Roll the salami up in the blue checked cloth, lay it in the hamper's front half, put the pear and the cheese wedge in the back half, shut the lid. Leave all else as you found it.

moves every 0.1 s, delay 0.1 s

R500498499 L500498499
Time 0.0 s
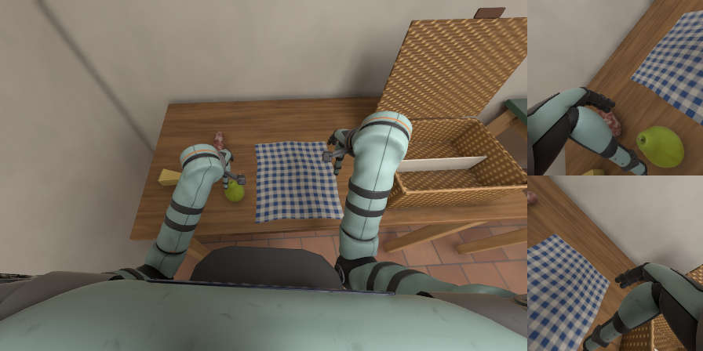C559 R549609327500600500505500600081t513490603i518589604m503590605e554622258 L475630328500600500495500400080t513510603i518411604m503411605e440625251

B501495502
B502484505
B504469510
B506456514
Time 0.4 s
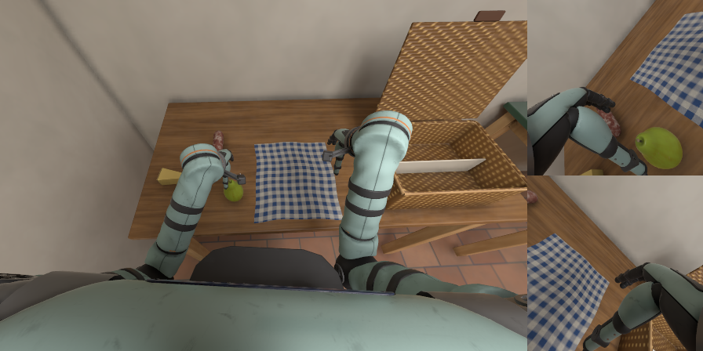C559 R551609327501600500505500600081t513490603i518589604m503590605e555621258 L476630328501600500495500400080t513510603i518411604m503411605e442625252

R510501499 B507448517
B507446518
B507448517
B506455515
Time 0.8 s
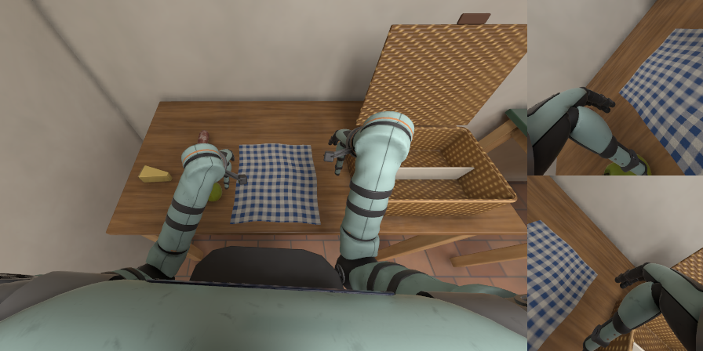C559 R549610327499600500505500600081t513490603i518589604m503590605e549622258 L475630328499600500495500400080t513510603i518411604m503411605e436625252

B505467511
B503482506
hold
hold
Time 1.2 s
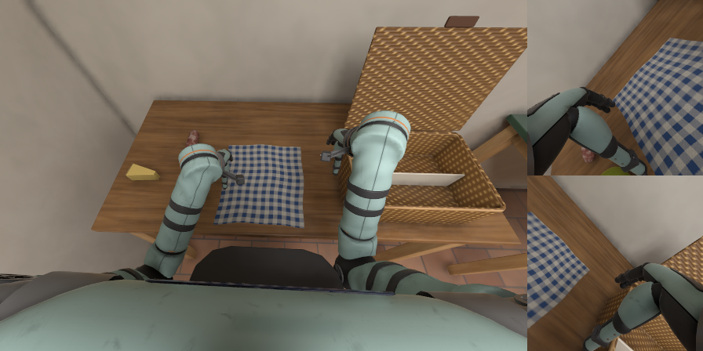C559 R548610327499600500505500600081t513490603i518589604m503590605e550621258 L473630327499600500495500400080t513510603i518411604m503411605e437625251

hold
hold
hold
hold
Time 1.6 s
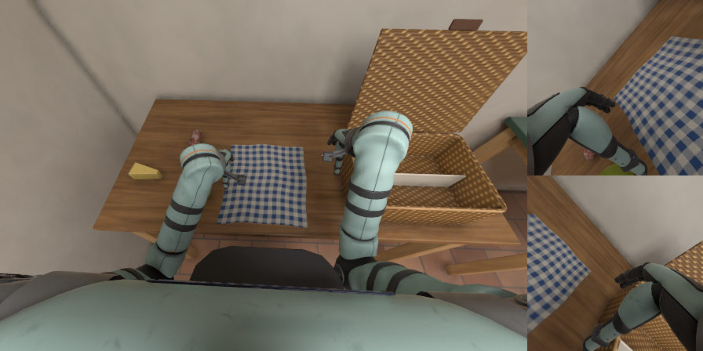C559 R550609327500600500505500600081t513490603i518589604m503590605e555622258 L475630328500600500495500400080t513510603i518411604m503411605e442625252

hold
hold
hold
R498511492503497500500t500502501i500498501m500497500e532507485 L490501507501492499500t500498501i500502501m500503500e491498506
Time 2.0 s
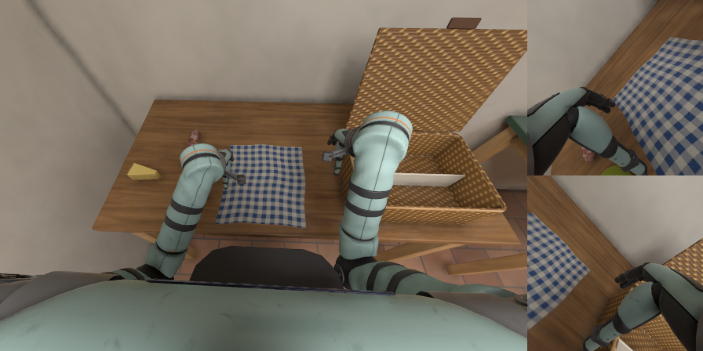C559 R549609327500600500505500600081t513490603i518589604m503590605e553622258 L475630328500600500495500400080t513510603i518411604m503411605e440625251

R499527485505494500500t500508501i500492501m500492500e568510467 L482504516502482498500t500495501i500505501m500505500e482496513
R501541478506491501500t500511501i500489501m500488500e574506451 L476505522503475498500t500496501m500505500e478494518
R501548475507490502500t500513500i500488500m500488500e560499439 L472506527503471497500t500495500i500505500m500505500e479492521
R500548474507489501500t500511500i500489500m500488500 L470507528503470497500t500489501i500506501e489493519
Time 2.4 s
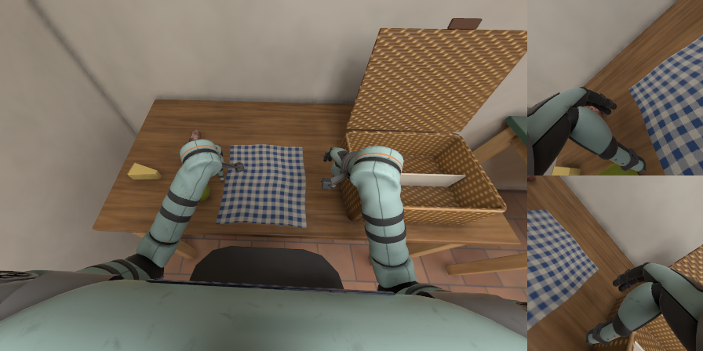C559 R549623321500600507495493600068t513499605i518579606m503580605e575624245 L466633336502600503524502403077t513506604i518416605m503415605e434624256

R498544475507490501500t500505500i500498500m500498500 L468507528504469497500t500498500i500502500e496493518
R498535480506492501500t501519498i500488499m500492499 L467508529504469497500e500493519
R499523487504494501500t500503500i500497500m500497500 L468507529503469497500e502492522
R499511494t501515498i500490499m500493499 L468507529503469497500i500499500e504491524
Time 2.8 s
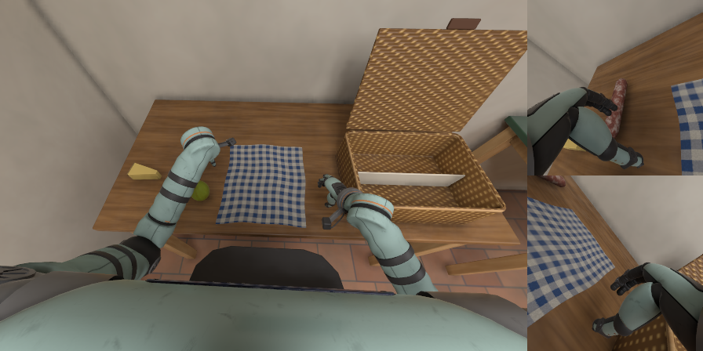C559 R549641312498599516482483597043t513514604i518568605m503571605e591621224 L452637350505599509566504425071t513502605i518419606m504418605e431621266

Rt499494500i500503500m500500501 L469508530504469497500e504489526
Rm500501500 L469508530504469497500e505485528
L469507529503469497500e509483530
Rm500501500 L470507527503470497500e512481531
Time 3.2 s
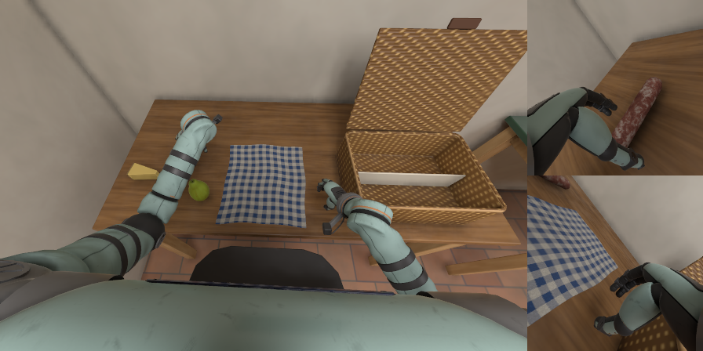C559 R549643311497598517481483597045t513511604i518569605m503569605e593620220 L438641363504599516593502464072t513503605i518418606m504418605e433616277

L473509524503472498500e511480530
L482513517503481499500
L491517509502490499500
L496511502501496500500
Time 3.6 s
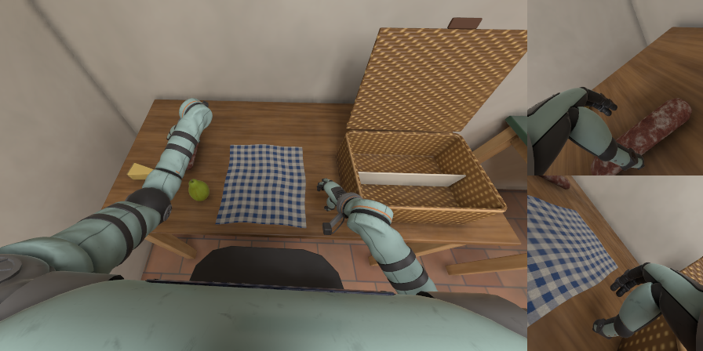C559 R549642311497599517481483597048t512509604i518570605m503570605e593619220 L428646372500598520600500498072t513503604i518418606m504418605e437607289

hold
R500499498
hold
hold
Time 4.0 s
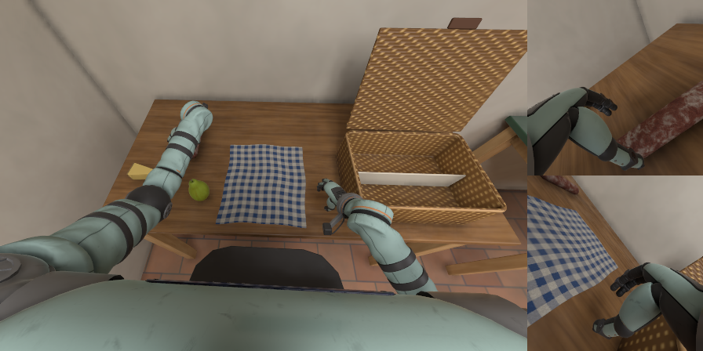C559 R549642311497598517481483597048t512509604i518570605m503570605e593619220 L428648373500598521600500501072t513503604i518418606m504418605e437606290

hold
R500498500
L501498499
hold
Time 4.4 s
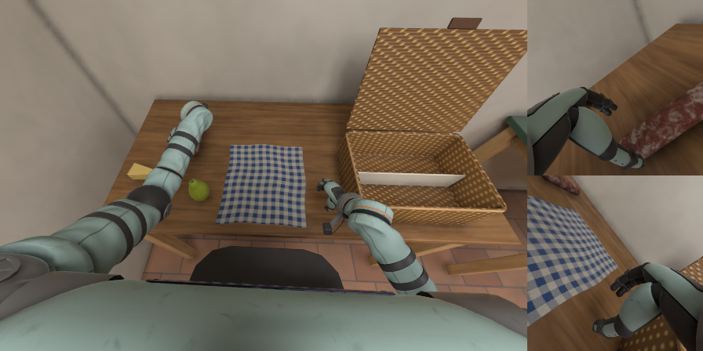C559 R549642311497599517481483597048t512509604i518570605m503570605e593619220 L428648373500598521600500500072t513503604i518418606m504418605e437606290

hold
L500498499
hold
R500498499 L500498504503500498500
L502498513509500496500
L503499521515501495500
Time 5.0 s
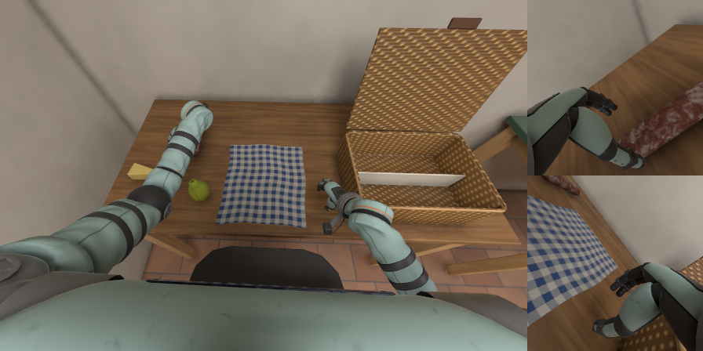C559 R549642311497599517481483597048t512509604i518570605m503570605e593619220 L428648374501597523600499500072t513503604i518418606m504418605e437606290

L503499526518501493500
L503499524517500493500
L503499518513500495500
L502499511508501497500
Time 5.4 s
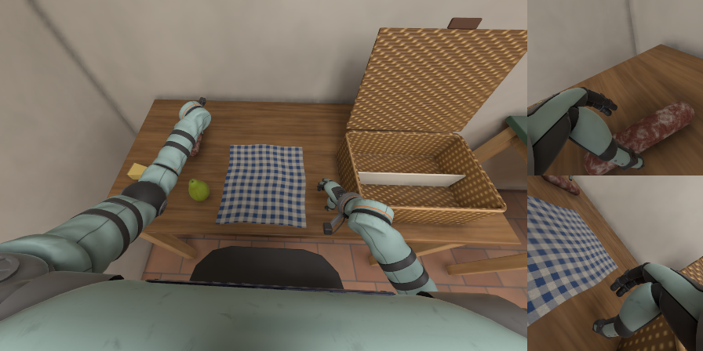C559 R549642311497599517481483597048t512509604i518570605m503570605e593619220 L430648385509589544600490499072t513503604i518418606m504418605e435604292

L501498504504501498500
hold
hold
hold
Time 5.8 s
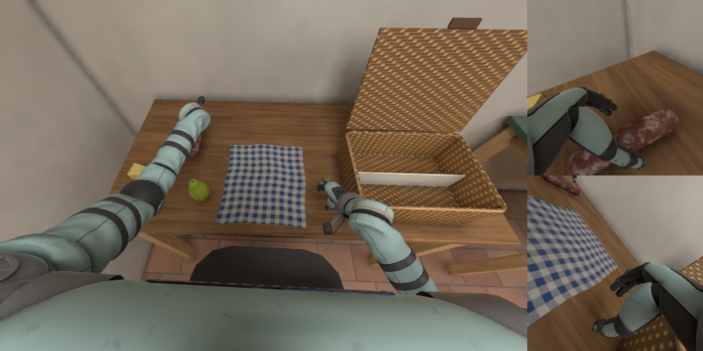C559 R549642311497599517481483597048t512509604i518570605m503570605e593619220 L431648388513585551599487497072t513503604i518418606m504418605e434604292

hold
hold
L499499498
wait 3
L500513501500500501500t500495500i500504500m500505500
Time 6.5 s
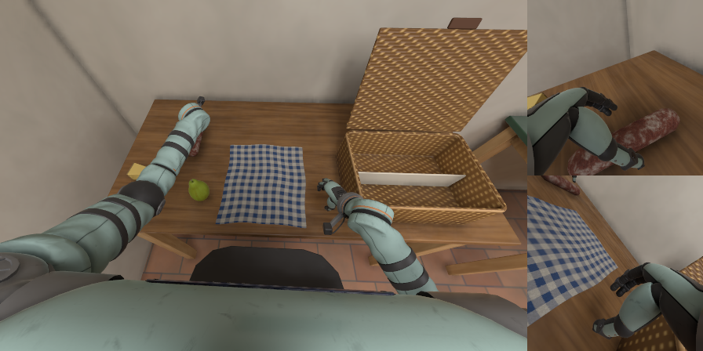C559 R549642311497599517481483597048t512509604i518570605m503570605e593619220 L431648388513585551599487497072t513503604i518418606m504418605e434604292

L501526502500501501500
L501527501t500495500i500504500m500505500
L500522500t499495500i500504500m500505500
L500511499t499495500i500504500m500505500
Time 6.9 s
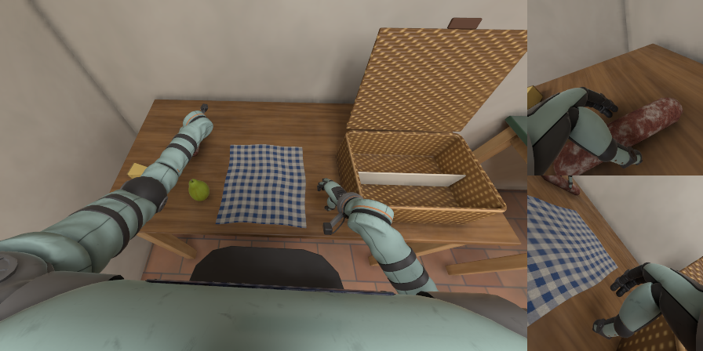C559 R549642311497599517481483597048t512509604i518570605m503570605e593619220 L431657389512585551599488496063t513498605i518423606m504423605e436602294

Lt500495500i500504500m500505500
Lt500496500i500504500m499505501
Lt500496500i500504500m499505500
Lt500496500i500504500m499505500
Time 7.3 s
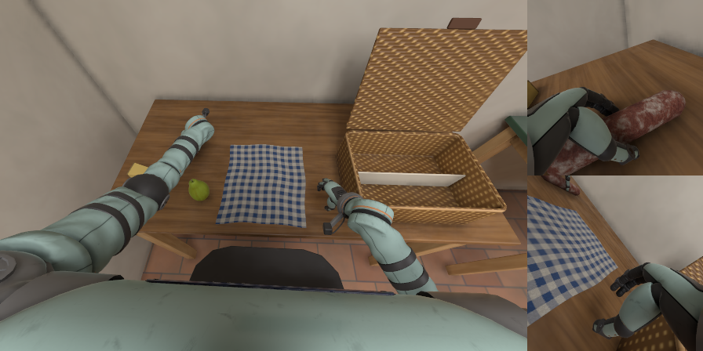C559 R549642311497598517481483597048t512509604i518570605m503570605e593619221 L431660389512585551599489496053t513493605i518427606m504427605e437602295

Lt500496500i500504500m499505500
L500500499t500496500i500504500m499505501
Lt500496500i500505500
L500500499t500496500i500505500m499505500
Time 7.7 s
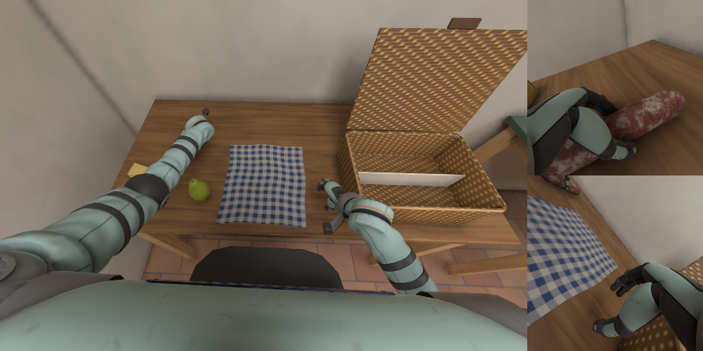C559 R549642311497599517481483597048t512509604i518570605m503570605e593619221 L431660389512585551599489496044t513488605i518432606m504431605e437601295

Lt500496500i500505500m499505500
Lt500501500i500501500m499505500
Lm500505500
Lm500505500
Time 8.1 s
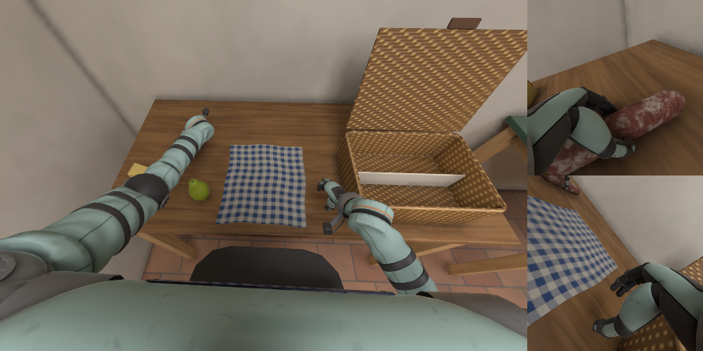C559 R549642311497598517481483597048t512509604i518570605m503570605e593619221 L431660389512585551599489496038t513487605i518436606m504435605e437601295

hold
Lm499504501
Lt500494499i500505499m499501500
Lt501488498i500508498m500502499
Lt501482497i500511498m500504498
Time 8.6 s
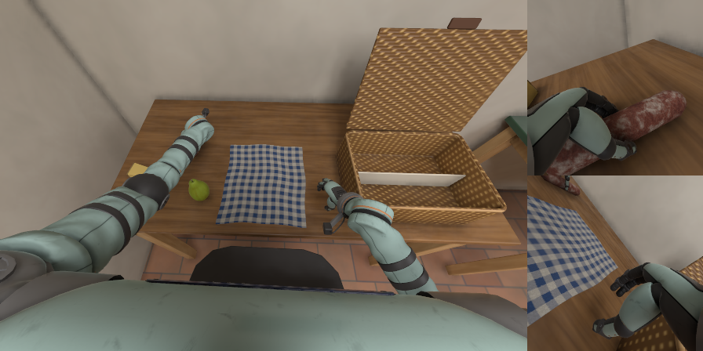C559 R549642311497598517481483597048t512509604i518570605m503570605e593619220 L431660389512585551599488496036t513487604i518437605m504439605e437601295

L500498499m500505499
L501489499i500512498m500506499
L503479498501502500500t501489498i499509498m500504499e491504494
L515478491501511501500e486513484
L530483484501520501500t502488498m500504499e486520475
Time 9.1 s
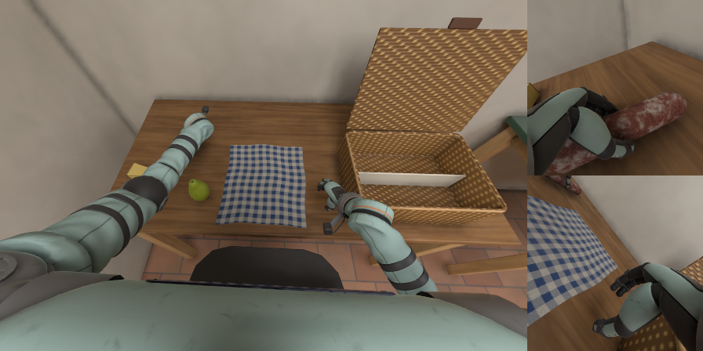C559 R549642311497599517481483597048t512509604i518570605m503570605e593619220 L431657389513585551599488495034t512486604i518438605m504439605e435603293

L539490478502526501500t502485498i500509499e486521472
L543494475502529501500t502484497i500510498m500505499e484517473
L545496471502529501500t502483497i500511498e483513475
L544497469502529501500e482510477
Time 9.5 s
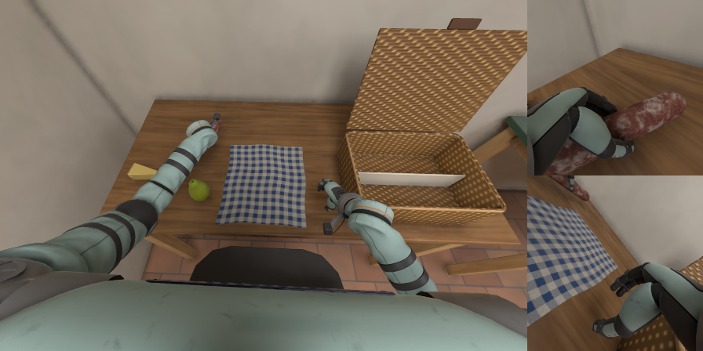C559 R549642311497598517481483597048t512509604i518570605m503570605e593619220 L448652380528585545591491460034t512486604i517438605m504439605e428611282

L544497466502530501500e481507480
L543497463502530501500e480504483
L543497460502530501500e480501485
L542496458502530501500e482499488
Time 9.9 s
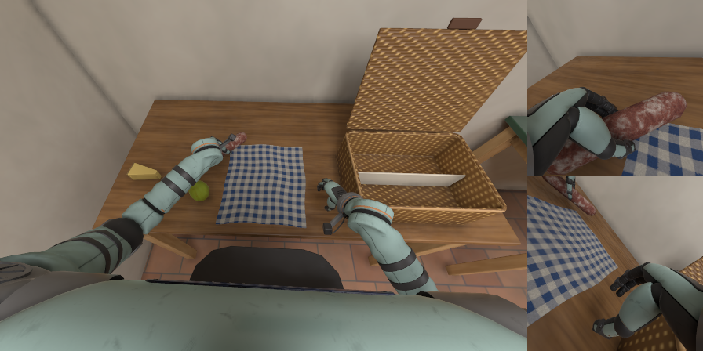C559 R549642311497599517481483597048t512509604i518570605m503570605e593619220 L468652365543584532565495424034t512486604i518438605m504439605e421615273

L541496456502529501500e483497491
L540497454501528501500e485496495
L538497453501527501500e487496497
L536498453501526501500e490496499
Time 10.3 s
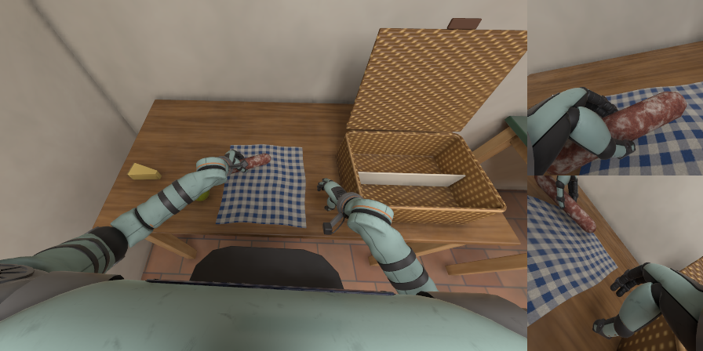C559 R549642311497599517481483597048t512509604i518570605m503570605e593619221 L486651346551585513528498404034t512486604i518438605m504439605e414614268

L529507460501522501500e495498499
L521517471501516500500e499500499
L512520484500509500500
L504518494
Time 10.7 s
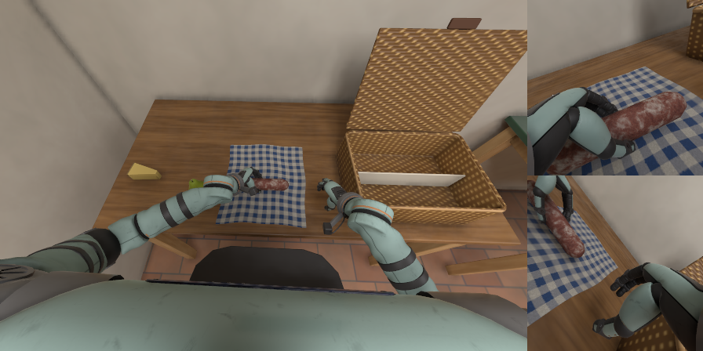C559 R549642311497598517481483597048t512509604i518570605m503570605e593619221 L499655328551586498496500400034t512486604i518438605m504439605e412614267

L500510499
hold
hold
L500499499t502487498i500509498m500504499
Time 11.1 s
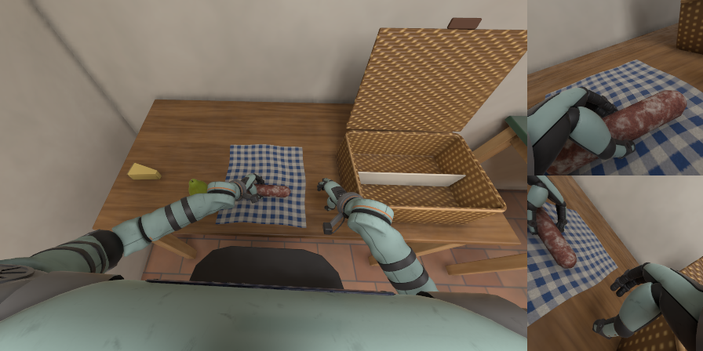C559 R549642311497598517481483597048t512509604i518570605m503570605e593619221 L500660327551586497493500400034t512486604i518438605m504439605e413614267

Lt501495500i500504500m500502500
Lt500501500i500499500m500499500
Lt500501500i500499500
Lt500501500i500498500m500498500
Lt500502500i500498500m500497500
Lt500505500i500495500m500494500
Lt500504500i500495500m500494500
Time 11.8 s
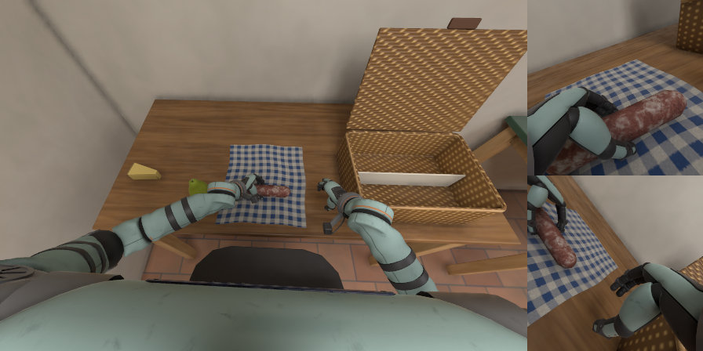C559 R549642311497598517481483597048t512509604i518570605m503570605e593619221 L500661327551586497493500400039t512488605i518435606m503437605e413615267

Lt500502500m500495500
hold
hold
hold
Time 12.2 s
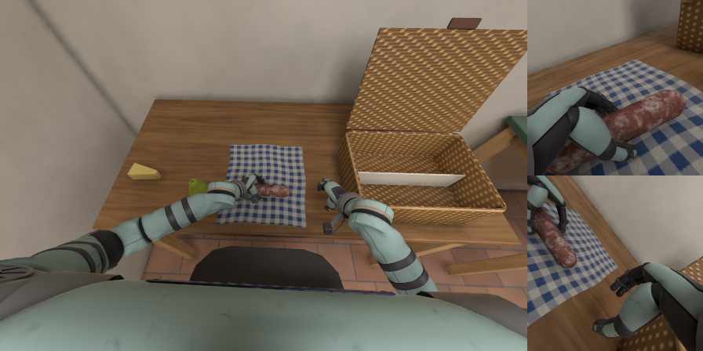C559 R549642311497598517481483597048t512509604i518570605m503570605e593619221 L500661327551586497493500400048t512492605i518430605m503430605e413615267

L500498500
hold
R498499499 L499496499
R490504496499502500500 L498483497500500501500
R480509493497504499500 L495469494501501503500
R470514490494505499500 L483465483502503511500e483490502
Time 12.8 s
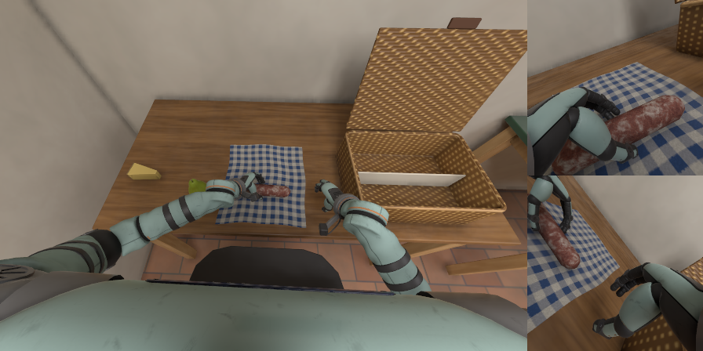C559 R546644310497599516483484597048t512509604i518570605m503570605e591620220 L499656326550587497493500400048t512492605i518430605m503430605e412614267

R462518487493506499500 L469470472502504520500e479488498
R458520486492507499500e462508500 L462490465503505525500e481492490
R459521486492507500500e476506509 L461512462503505527500e484498483
R471522490495505500500e493503512 L468528468502504523500e489501481
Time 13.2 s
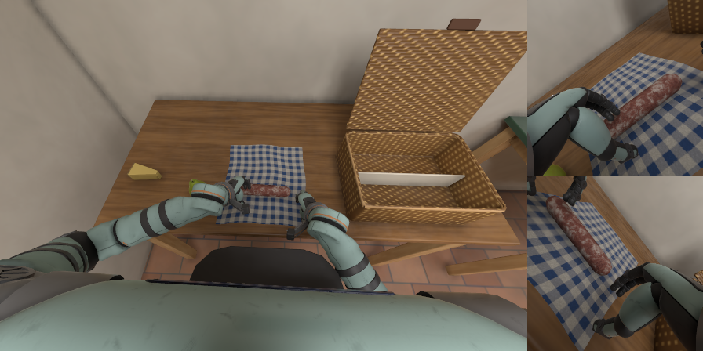C559 R530653305500600505493495600048t512509604i518570605m503570605e575625220 L485649314522598499487502401048t512492605i518430605m503430605e404610265

R485524494497503500500e503501511 L477535476502503517500e494503483
R494520498e506500508 L488531486501502510500e498502490
R499514499e505500504 L496522495500501504500
R501506500e503499502 L500511499
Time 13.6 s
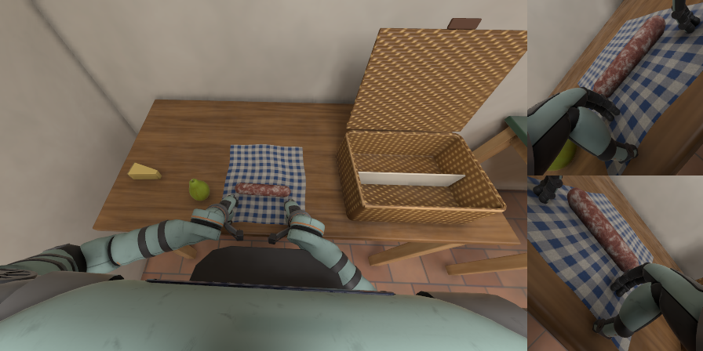C559 R523662303500600501497499600048t512509604i518569605m503569605e574626224 L476662306501600501483501402048t512492605i518430605m503430605e401611258

Lt501498500
R501505500t501500501
Rt501499501
Rt501503501i500497500m500498501 Lt501497500i500502500m500502500
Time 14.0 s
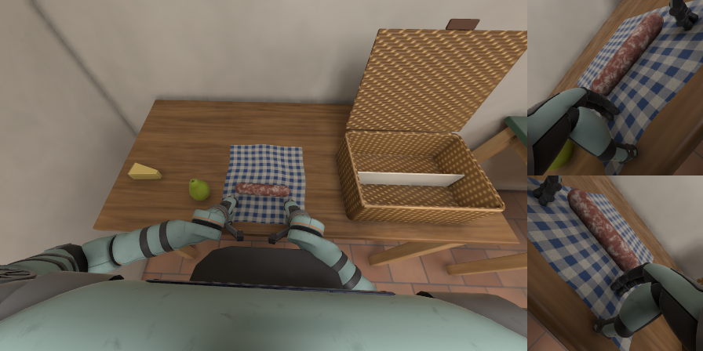C559 R523662303500600501497499600048t512510604i518570605m503570605e574626225 L476663306501600501483501402049t512492604i518430605m503430605e401611259

R501504500t501505500i500495500m500495500 L500504500t501494500i500505500m500505500
R501502500i500495500 L500503500
Ri500495500m500495500 L500502501
Rt500505500i500495500m500495500 Li500505500m500505500
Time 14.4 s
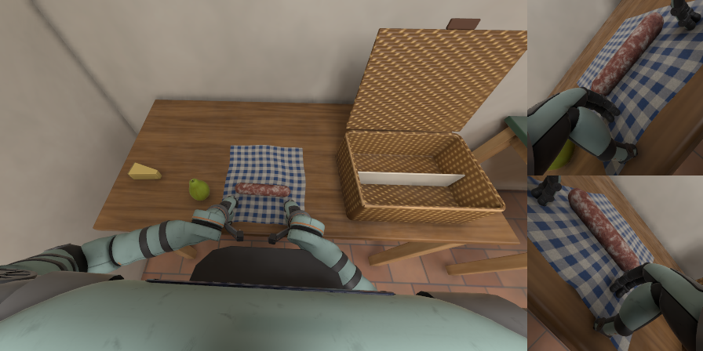C559 R523662303500600501496499600043t512511604i518566605m503567605e574626225 L476662306501600501482501402045t512490604i518432605m503433605e401611259

R501502501i500495500 Lt500495500i500505500
Ri500495500m500496500 Li500505500m500504500
Rt501505500i500495500m500496500 Lt500495500i500505500m500504500
Ri500495500m500496500 Lt500495500i500505500m500504500
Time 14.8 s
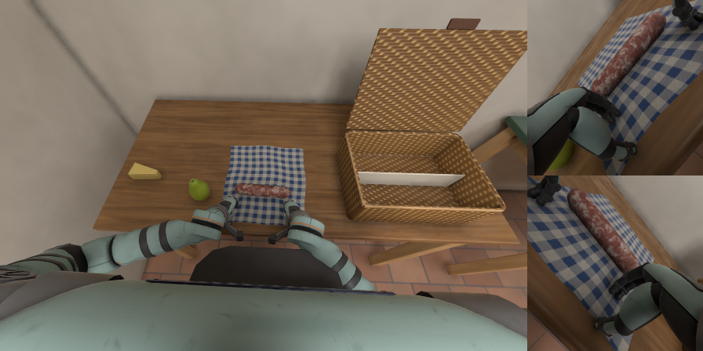C559 R523662303500600501496499600037t512512604i518562605m503562605e574626225 L476662306501600501483501402039t513488604i518434606m503438605e401611259

Rt501505500i500495500m500496500 Lt500495500i500506500m500504500
Rt501505500i500494500m500496500 Lt500495500m500504500
Rt500505500i500494500m500496500 Lt500495500i500506500m500504501
Rt500506500i500493500m500496501 Lt500495500i500507500m500504501
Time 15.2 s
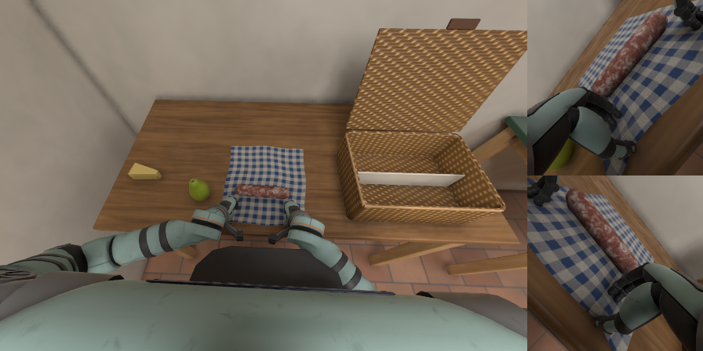C559 R523662303499600501497499600031t512515605i518559606m503557605e574626225 L476662306501600501483501402033t512486605i518438606m504443605e401611259

Rt500506500i500493500m500496501 Lt500494500m500505500
Rt500506500i500492499m500495500 L500503499t500494500i500508500m500506500
Rt500506500i500498499m500494500 Lt500494500i500508499m500506500
Rt500506500m500494500 Lt500494500i499504499m500505500
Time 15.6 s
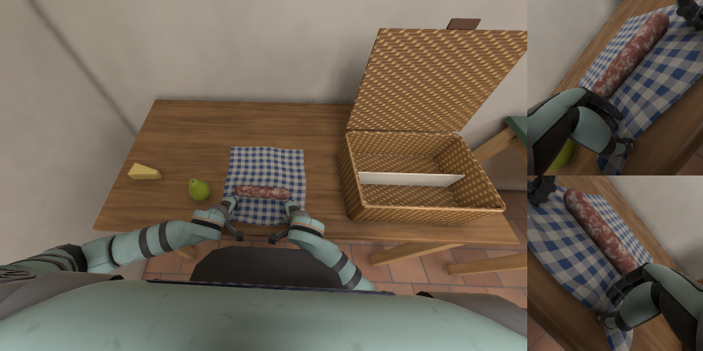C559 R523662303499600501497499600020t512520605i518554606m503552606e574626225 L476662306501600501483501402023t512482605i518442606m504449606e401611258

Rt500506500m500494500 Lt500494500m500506500
Rt500507500m500494500 Lt500494500m500505500
Rt500508499m500494499 Lt500494500m500506500
Rt500508499m500494499 Lt500492499m500506499
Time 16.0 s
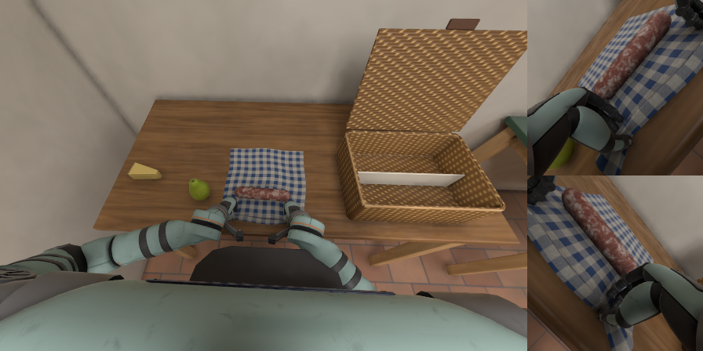C559 R523662303500600501496499600013t512524605i518554605m503545606e574626225 L476662306501600500482500402014t512478605i517446605m504455606e401611259

Rt500509499m500494500 Lt500491499m500506499
Rt500509499 Lt501491499m500504500
Rt500508499 Lt501491499
Rt500508499 Lt501490499
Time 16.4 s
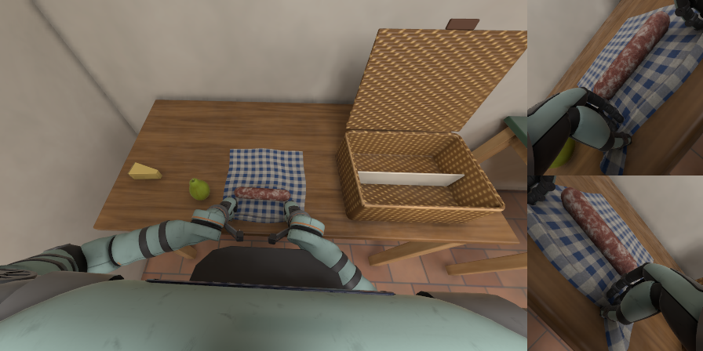C559 R523662303500600501496499600005t512529605i518554605m503539606e574626225 L476662306501600500482500402009t512475606i517446605m504461605e401611259

Rt500508499 Lt500490499
Rt500508499 Lt500491499
Rt500509499 Lt500490499
Rt500510498 Lt500490499
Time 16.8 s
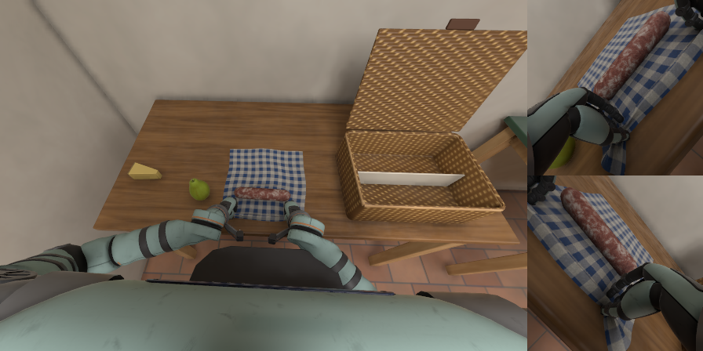C559 R523662303500600501496499600003t513531606i518554605m503539606e574626225 L476662306501600500482500402003t512470606i517446605m503461606e401611259

Rt501510497i500497499m500497498 Lt500490498
Rt501515495i499493499m501495498 Lt501490496i500504499m500503498
Rt502519492i499491497m501494496 Lt501483494i500508498m500505497
R501502503 L500503503t502479493i500510498m501507497
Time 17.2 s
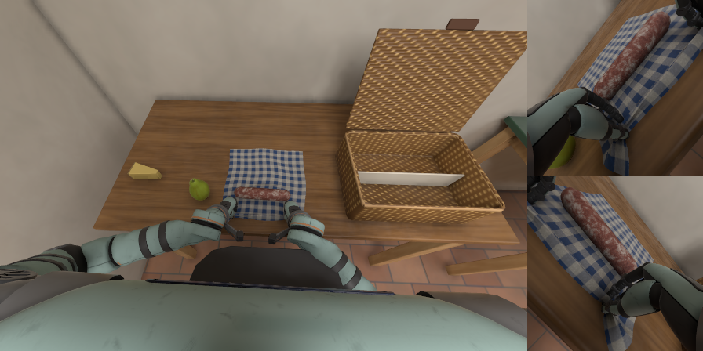C559 R523662303500600501496499600000t514534605i517550605m504539606e574626225 L476662306501600500482500402001t513467606i517448605m503460606e401611259

R501494504m500494497 L500495504i500507498m501506497
R502484505t499515494i500496499 L500485505
R501479505e499501507 L501479506
R501479503e504500513 L501479504
